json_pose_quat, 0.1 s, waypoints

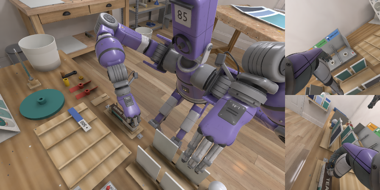R 456 -28 68, 0 0 -100, 26 97 0, 20, tips 15 29 125, 24 63 126, 7 65 125, -10 43 56. L 499 249 299, 0 0 -100, -100 0 0, 96, tips 15 12 123, 21 -106 124, 4 -106 125, -13 -107 122. Base. Camera 741 256 632, -54 -46 -71, -69 72 7
{"right": {"position": [0.456, -0.028, 0.068], "rotation": [0.000, -0.132, -0.991, 0.000], "gripper": 0.020, "thumb": [0.015, 0.029, 0.125], "index": [0.024, 0.063, 0.126], "middle": [0.007, 0.065, 0.125], "ring": [-0.010, 0.043, 0.056]}, "left": {"position": [0.499, 0.249, 0.299], "rotation": [0.000, 0.708, -0.707, 0.000], "gripper": 0.096, "thumb": [0.015, 0.012, 0.123], "index": [0.021, -0.106, 0.124], "middle": [0.004, -0.106, 0.125], "ring": [-0.013, -0.107, 0.122]}, "base": [0.000, 0.000, 0.000]}

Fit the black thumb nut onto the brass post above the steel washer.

{"right": {"position": [0.456, -0.028, 0.070], "rotation": [0.000, -0.067, -0.998, 0.000], "gripper": 0.007, "thumb": [0.015, 0.028, 0.125], "index": [0.024, 0.064, 0.126], "middle": [0.007, 0.066, 0.125], "ring": [-0.010, 0.042, 0.056]}, "left": {"position": [0.498, 0.249, 0.299]}, "base": [0.001, 0.000, 0.000]}
